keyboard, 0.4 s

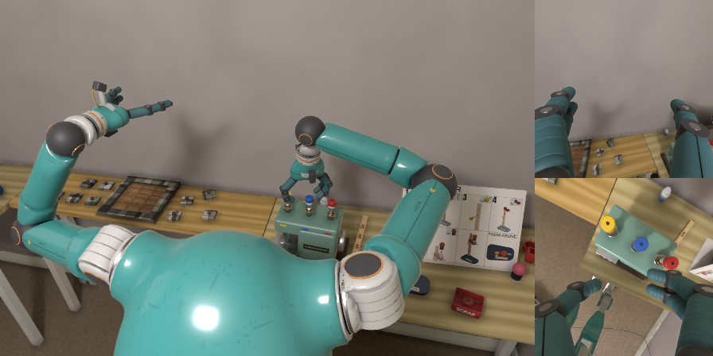R 77 707 883, -3 98 18, 96 -2 27, 59, tips 0 -38 137, 12 38 138, -12 38 138. L -326 418 924, 40 7 91, 91 2 -40, 126, tips 0 75 145, 12 -74 147, -12 -74 147. Base. Camera 985, -2 59 81, 100 4 0

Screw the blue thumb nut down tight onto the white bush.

R> a13 r10 s39 i6 j2 z2
